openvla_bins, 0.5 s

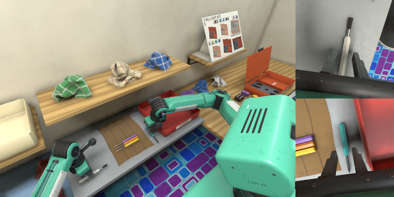R 26 170 926, -13 63 77, 85 -32 41, 32. L -268 340 758, 18 69 70, 62 47 -63, 34. Base. Camera 1605, -1 -79 -61

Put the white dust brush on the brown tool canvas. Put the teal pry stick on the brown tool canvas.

120 143 156 129 128 128 74 128 137 134 128 127 127 78 128 128 128
